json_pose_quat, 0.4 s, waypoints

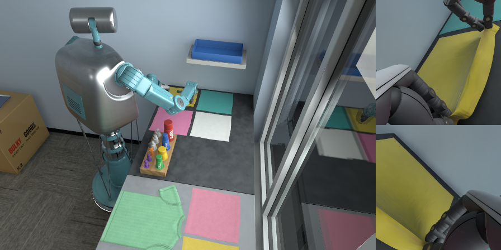R 582 -178 36, 2 0 -100, 86 50 2, 0, tips 16 29 124, 21 43 123, 6 41 123. L 478 -18 37, 1 0 -100, -100 0 -1, 0, tips 15 -29 123, 21 -42 123, 4 -43 124. Base. Camera -591 -1135 1193, 56 47 -68, 66 -75 2
{"right": {"position": [0.582, -0.178, 0.036], "rotation": [0.006, 0.498, 0.867, 0.005], "gripper": 0.000, "thumb": [0.016, 0.029, 0.124], "index": [0.021, 0.043, 0.123], "middle": [0.006, 0.041, 0.123]}, "left": {"position": [0.478, -0.018, 0.037], "rotation": [0.001, -0.708, 0.706, -0.003], "gripper": 0.000, "thumb": [0.015, -0.029, 0.123], "index": [0.021, -0.042, 0.123], "middle": [0.004, -0.043, 0.124]}, "base": [0.000, 0.000, 0.000]}

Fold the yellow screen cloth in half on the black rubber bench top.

{"right": {"position": [0.575, -0.185, 0.086], "rotation": [0.001, 0.498, 0.867, 0.001], "thumb": [0.017, 0.054, 0.114], "index": [0.018, 0.030, 0.116], "middle": [0.005, 0.038, 0.120]}, "left": {"position": [0.471, -0.025, 0.087], "rotation": [-0.006, -0.708, 0.706, -0.004], "thumb": [0.018, -0.054, 0.114], "index": [0.018, -0.029, 0.116], "middle": [0.005, -0.038, 0.121]}}
